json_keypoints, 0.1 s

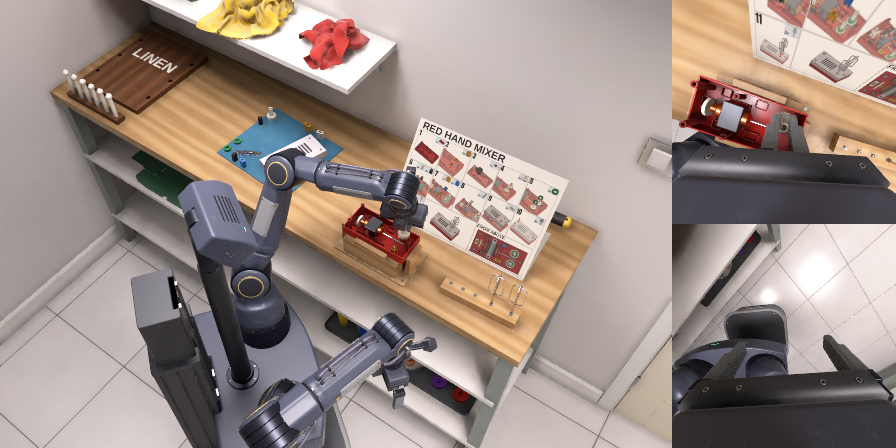R 296 -242 67, 0 0 -100, -1 -100 0, 110. L 473 124 134, 18 24 -95, 79 -61 -1, 12. Base. Camera 17 -838 1484, 17 60 -79, 95 -30 -2
{"right": {"points": [295.8, -242.3, 187.1, 296.3, -176.8, 67.4, 295.2, -306.8, 66.8]}, "left": {"points": [451.5, 95.7, 248.8, 485.5, 114.6, 134.2, 460.4, 134.1, 134.4]}, "base": [0.0, 0.0, 0.000]}

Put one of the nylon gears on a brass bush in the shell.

{"right": {"points": [296.1, -242.4, 187.0, 296.6, -176.9, 67.2, 295.5, -306.9, 66.8]}, "left": {"points": [451.4, 97.1, 248.1, 484.4, 116.5, 133.5, 461.4, 134.4, 133.6]}}
